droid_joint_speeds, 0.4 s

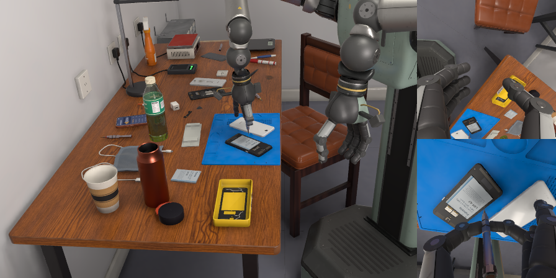R joints 115 40 -127 121 -63 12 -88, 430 -205 66, -9 3 -100, -28 -96 0, 5, tips 0 -13 129, 23 81 144, 0 10 131, -23 81 144. L joints 139 55 -126 125 -76 15 -26, 472 291 216, 18 1 -98, 98 -2 18, 52, tips 0 36 145, 23 -34 146, 0 -34 146, -23 -34 146. Torso joints 629. Base. Camera 1056 971 770, -33 -80 -49, -90 42 -8

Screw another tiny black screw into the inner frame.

[-0.02, -0.15, 0.03, -0.01, -0.12, -0.07, -2.10, 1.00, 0.000, 0.000, 0.000, 0.000, 0.000, 0.000, 0.000, 0.000, 0.000, 0.000, 0.000, 0.000, 0.00, 0.00, 0.00, 0.00, 0.00, 0.00, 0.00, 0.59, 0.000, 0.000, 0.000, 0.000, 0.000, 0.000, 0.000, 0.000, 0.000, 0.000, 0.000, 0.000, 0.000, 0.000, 0.000, 0.000]
